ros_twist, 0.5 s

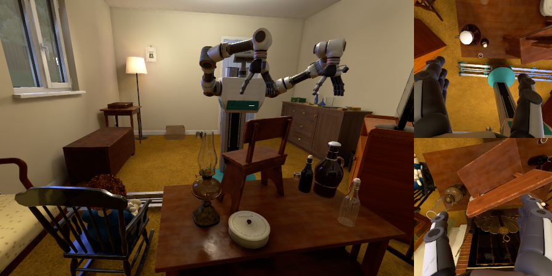R 661 -105 630, 0 0 -100, 0 100 0, 126, tips 0 -75 145, 23 74 147, 0 74 147, -23 74 147. L 581 338 629, 0 0 -100, 0 -100 0, 126, tips 0 76 145, 23 -74 147, 0 -74 147, -23 -74 147. Base. Camera 1546 -460 652, -95 12 -28, 12 99 2

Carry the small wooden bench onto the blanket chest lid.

right_twist: {linear: {x: 0.000, y: 0.000, z: 0.000}, angular: {x: 0.00, y: 0.00, z: 0.00}}
right_gripper: {position: 0.126}
right_thumb: {thumb_x: 0.000, thumb_y: 0.000, thumb_z: 0.000}
right_index: {index_x: 0.000, index_y: 0.000, index_z: 0.000}
right_middle: {middle_x: 0.000, middle_y: 0.000, middle_z: 0.000}
right_ring: {ring_x: 0.000, ring_y: 0.000, ring_z: 0.000}
left_twist: {linear: {x: 0.000, y: 0.000, z: 0.000}, angular: {x: 0.00, y: 0.00, z: 0.00}}
left_gripper: {position: 0.126}
left_thumb: {thumb_x: 0.000, thumb_y: 0.000, thumb_z: 0.000}
left_index: {index_x: 0.000, index_y: 0.000, index_z: 0.000}
left_middle: {middle_x: 0.000, middle_y: 0.000, middle_z: 0.000}
left_ring: {ring_x: 0.000, ring_y: 0.000, ring_z: 0.000}
cmd_vel: {linear: {x: -0.003, y: -0.224}, angular: {z: 0.291}}
